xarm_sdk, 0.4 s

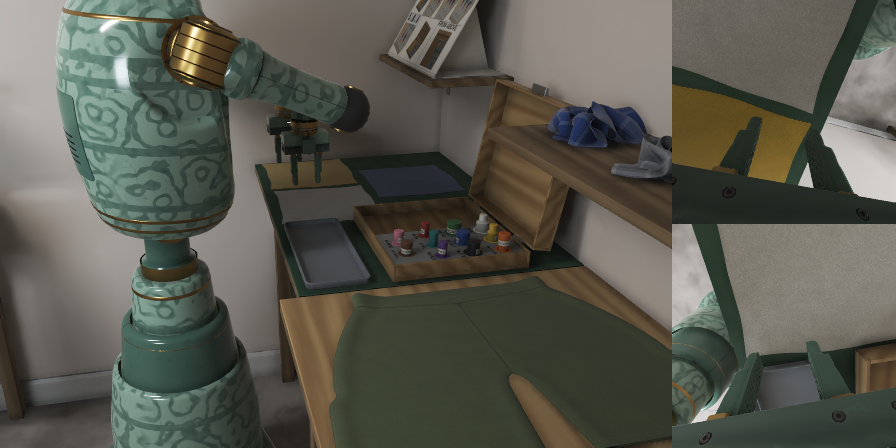R 376 66 102, 1 1 -100, 97 -22 1, 46. L 418 268 98, -1 1 -100, -98 22 1, 46. Base. Camera -290 -1374 630, 43 82 -38, 89 -46 -1
right.set_servo_cartesian([376.2, 66.2, 101.6, 179.7, -0.6, 77.1])
right.set_gripper_position(355)
left.set_servo_cartesian([418.5, 268.2, 97.7, 179.6, 0.3, -102.6])
left.set_gripper_position(354)
base.move(0.0, 0.0, 0.0)

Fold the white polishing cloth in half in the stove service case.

right.set_servo_cartesian([375.9, 66.1, 101.7, 179.6, -0.6, 77.1])
left.set_servo_cartesian([418.3, 268.3, 98.2, 179.6, 0.3, -102.6])
base.move(33.6, -2.1, -4.1)
